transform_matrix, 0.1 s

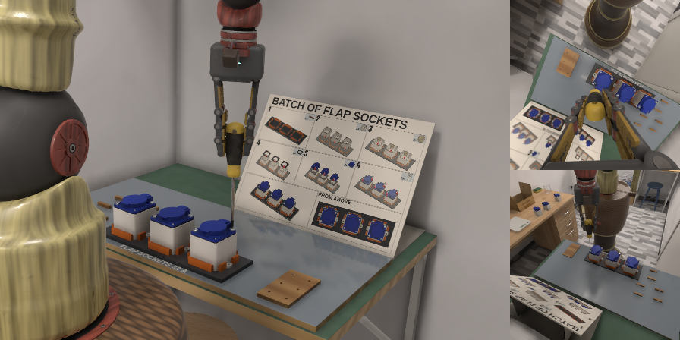R 556 122 255, 0 0 -100, -50 86 0, 31. Camera -309 -507 559, 79 53 -31, 57 -82 5
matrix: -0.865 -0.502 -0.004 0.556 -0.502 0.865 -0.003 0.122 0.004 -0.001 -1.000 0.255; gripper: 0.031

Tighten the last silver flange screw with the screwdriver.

matrix: -0.520 -0.854 -0.003 0.556 -0.854 0.520 -0.005 0.123 0.006 0.000 -1.000 0.254; gripper: 0.022
